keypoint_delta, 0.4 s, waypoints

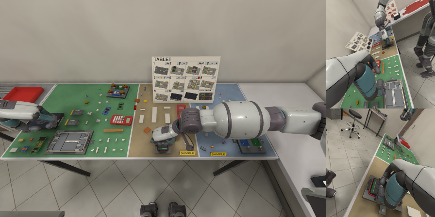R -5 640 248, 0 100 0, -99 0 11, 1, tips 24 41 134, 27 69 136, 9 55 81. L -476 442 236, 0 100 0, -94 0 -34, 8, tips 24 -38 133, 26 -79 135, 9 -54 93. Base. Head 0 53. Camera 667, 0 80 60, 100 0 0

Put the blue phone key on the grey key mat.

R500500500510500499490500501t500493499i499510499m500500507 L500500500496500499504500502t500500500i500500500m500500500
